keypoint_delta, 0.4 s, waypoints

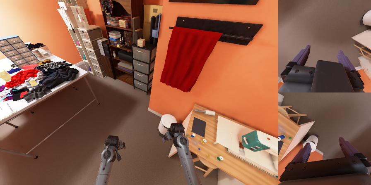R 248 813 241, 0 100 0, -96 0 -29, 94. L -171 864 176, 0 100 0, 96 0 29, 94. Base. Camera 1026, 0 73 68, 100 0 0

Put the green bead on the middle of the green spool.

R500547500 L500547500 B500500500
